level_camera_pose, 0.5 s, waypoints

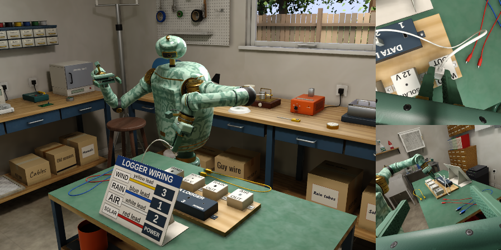R -438 360 1938, 47 9 -88, -88 6 -47, 110. L -72 545 1414, -38 92 -10, -29 -1 96, 15. Base. Camera 1603, -1 30 95, 100 3 0
R390590735547509412412506453110 L482636604462592490471499596015 B500500500

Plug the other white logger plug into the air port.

L506637586492595471413507549000
